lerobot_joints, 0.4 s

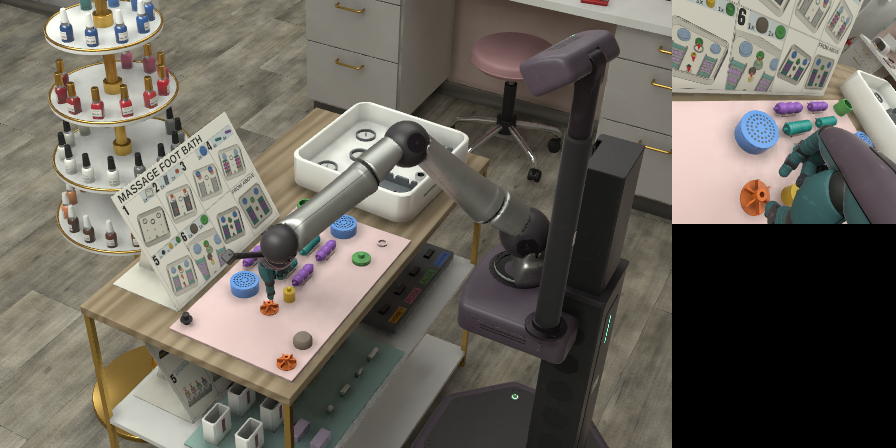R joints -26 51 44 69 -67 92 122, 510 360 70, 0 0 -100, 66 -75 0, 16, tips 15 25 124, 15 69 125, 6 43 74, -10 40 66, -21 39 60. Torso joints 548. Base. Camera -449 1700 1474, 41 -69 -60, -86 -51 0
{"j1.pos": -26.5, "j2.pos": 51.1, "j3.pos": 43.9, "j4.pos": 68.9, "j5.pos": -66.6, "j6.pos": 91.8, "j7.pos": 122.1, "grip.pos": 17, "thumb_x.pos": 14.8, "thumb_y.pos": 24.9, "thumb_z.pos": 124.1, "index_x.pos": 15.0, "index_y.pos": 69.1, "index_z.pos": 125.2, "middle_x.pos": 6.2, "middle_y.pos": 43.4, "middle_z.pos": 73.8, "ring_x.pos": -9.7, "ring_y.pos": 40.2, "ring_z.pos": 65.7, "little_x.pos": -21.4, "little_y.pos": 39.1, "little_z.pos": 60.0, "t1.pos": 548.4, "forward.pos": 0.0, "left.pos": 0.0, "turn_left.pos": 0.0}

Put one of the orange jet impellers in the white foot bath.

{"j1.pos": -26.8, "j2.pos": 51.5, "j3.pos": 43.8, "j4.pos": 68.9, "j5.pos": -66.7, "j6.pos": 91.2, "j7.pos": 122.3, "grip.pos": 18, "thumb_x.pos": 14.3, "thumb_y.pos": 24.1, "thumb_z.pos": 124.4, "index_x.pos": 14.7, "index_y.pos": 69.3, "index_z.pos": 125.2, "middle_x.pos": 6.1, "middle_y.pos": 43.4, "middle_z.pos": 73.9, "ring_x.pos": -9.8, "ring_y.pos": 39.9, "ring_z.pos": 65.2, "little_x.pos": -21.2, "little_y.pos": 39.1, "little_z.pos": 60.2, "t1.pos": 548.4, "forward.pos": -0.3, "left.pos": 0.2, "turn_left.pos": 0.0}
